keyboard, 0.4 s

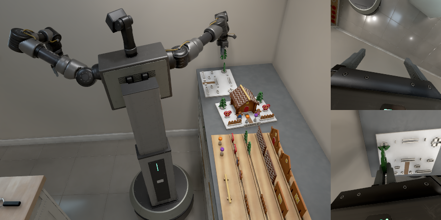R 352 988 1701, 0 100 0, 18 0 -98, 6. L -773 856 1395, 0 100 0, -97 0 -24, 110. Base. Camera 1189, -7 67 74, 100 10 0

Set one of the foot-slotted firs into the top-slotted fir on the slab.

R> d9 f21 w5 e6 x3
